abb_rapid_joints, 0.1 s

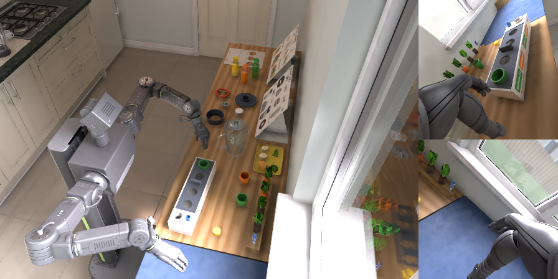R joints -2 112 9 118 -88 55 -144, 468 -362 1111, 0 0 -100, 100 0 0, 81, tips 13 -10 103, 18 89 104, 3 90 105, -11 90 102, -24 88 86. L joints 103 101 -106 125 101 -53 -26, 385 346 979, 2 0 -100, -71 71 -2, 65, tips 13 0 104, 20 -78 105, 5 -78 106, -8 -34 55, -18 -33 50. Torso joints 717. Base. Camera 738 -881 2306, -17 68 -71, 97 24 0
T_ROB_R: MoveAbsJ [-1.5,112.3,9.2,117.7,-87.7,54.6,-143.5], vmax, fine, tool0;
T_ROB_R: g_MoveTo 80.6;
T_ROB_R: Set_thumb [12.6,-10.4,103.3];
T_ROB_R: Set_index [17.7,89.0,104.3];
T_ROB_R: Set_middle [3.3,89.6,105.3];
T_ROB_R: Set_ring [-10.5,89.9,102.2];
T_ROB_R: Set_little [-23.7,87.8,85.8];
T_ROB_L: MoveAbsJ [102.9,100.8,-106.0,124.6,101.2,-53.2,-26.4], vmax, fine, tool0;
T_ROB_L: g_MoveTo 65.2;
T_ROB_L: Set_thumb [12.7,-0.3,104.5];
T_ROB_L: Set_index [20.1,-78.1,105.5];
T_ROB_L: Set_middle [5.3,-78.2,105.6];
T_ROB_L: Set_ring [-8.5,-34.3,55.1];
T_ROB_L: Set_little [-17.6,-33.1,50.0];
Set_torso [717.4];
Set_base [0.0,0.0,0.0];

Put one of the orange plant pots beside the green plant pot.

T_ROB_L: MoveAbsJ [101.9,104.0,-106.2,116.6,107.5,-56.1,-39.5], vmax, fine, tool0;
T_ROB_L: Set_thumb [12.8,-0.4,104.5];
T_ROB_L: Set_index [20.0,-77.7,105.4];
T_ROB_L: Set_middle [5.3,-78.3,105.6];
T_ROB_L: Set_ring [-8.5,-34.3,54.6];
T_ROB_L: Set_little [-17.7,-33.1,49.8];
Set_base [0.0,0.2,0.0];
